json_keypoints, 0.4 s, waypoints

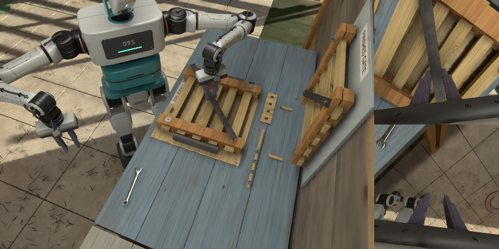R 391 -331 128, 1 0 -100, 0 -100 0, 36. L 323 305 104, 0 7 -100, 0 -100 -7, 27. Base. Camera 1058 -94 1023, -55 21 -81, 35 94 0
{"right": {"points": [390.8, -330.6, 248.4, 391.5, -302.8, 128.3, 391.5, -358.5, 128.4]}, "left": {"points": [323.2, 297.3, 223.4, 322.9, 281.9, 102.0, 323.2, 329.1, 105.2]}, "base": [0.0, 0.0, 0.000]}

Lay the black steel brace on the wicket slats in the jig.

{"right": {"points": [390.4, -330.7, 248.5, 391.1, -302.8, 128.5, 391.1, -358.6, 128.6]}, "left": {"points": [332.7, 296.9, 217.0, 333.2, 287.3, 96.1, 333.4, 323.0, 98.5]}}
